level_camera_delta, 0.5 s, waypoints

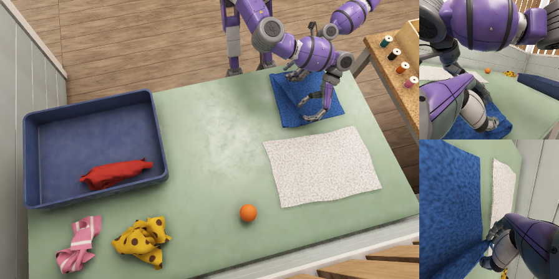R 379 986 516, -78 59 -20, 42 28 -86, 38, tips 15 22 124, 21 75 124, 4 75 125, -13 71 122. L 333 985 698, -79 59 -19, -3 27 96, 34, tips 15 -22 124, 21 -71 125, 4 -71 125, -13 -70 121. Base. Camera 1040, 1 93 37, 100 -1 0

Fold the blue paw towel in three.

R521496502500499500499t500500500i500499501m500498500r500500500 L519496508500500500499t500501500i500500500m500500500r500499500 B500500500
